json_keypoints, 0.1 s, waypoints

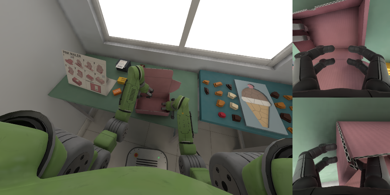R 484 -122 816, 33 18 -93, -9 98 16, 14, tips 19 -16 129, 18 14 128, -18 9 129, -18 -17 128. L 520 60 920, 11 -17 -98, 19 97 -15, 30, tips 19 23 131, 18 -23 131, -18 -23 130, -18 23 131. Base. Head 6 58. Camera 102 7 1560, 53 6 -85, 11 -99 0
{"right": {"points": [444.8, -143.7, 927.0, 485.9, -138.8, 813.1, 482.9, -105.0, 818.6], "thumb": [18.5, -16.5, 128.6], "index": [18.4, 13.8, 127.5], "middle": [-18.4, 9.0, 129.0], "ring": [-18.4, -16.8, 127.9]}, "left": {"points": [506.5, 81.1, 1037.1, 524.3, 84.3, 915.8, 515.0, 35.9, 923.5], "thumb": [18.7, 22.9, 130.8], "index": [18.4, -23.0, 130.5], "middle": [-18.4, -23.1, 130.2], "ring": [-18.4, 22.7, 130.7]}, "base": [0.0, 0.0, 0.000], "head": [0.106, 1.011]}

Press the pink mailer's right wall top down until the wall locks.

{"right": {"points": [444.7, -144.0, 926.2, 485.7, -138.8, 812.3, 482.8, -105.3, 817.9], "index": [18.4, 14.0, 127.4], "middle": [-18.4, 5.0, 126.5], "ring": [-18.4, -14.3, 127.4]}, "left": {"points": [520.9, 42.7, 1043.8, 538.6, 40.8, 923.1, 530.0, -1.4, 930.4], "thumb": [18.7, 21.7, 130.8], "index": [18.4, -18.0, 130.5], "middle": [-18.4, -19.3, 130.2], "ring": [-18.4, 17.7, 130.7]}, "base": [0.4, 0.0, 0.000], "head": [0.099, 1.012]}
